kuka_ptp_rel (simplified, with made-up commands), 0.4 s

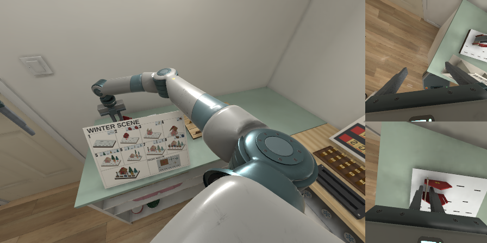R joints 87 22 -99 59 93 -79 58, 767 -193 68, 0 0 -100, -35 -94 0, 22. L joints 104 27 -90 80 101 -99 58, 684 161 308, -1 0 -100, 9 -100 0, 128. Torso joints 704. Base. Head -47 44. Camera 113 -60 632, 49 -53 -70, -73 -68 0

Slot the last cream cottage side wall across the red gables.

R: PTP_REL {A1 4.36, A2 3.05, A3 1.49, A4 5.08, A5 1.12, A6 -4.43, A7 -3.17}
L: PTP_REL {A1 -0.31, A2 0.08, A3 -0.13, A4 0.28, A5 -0.21, A6 0.34, A7 0.13}
SET_torso({t1 4.4})
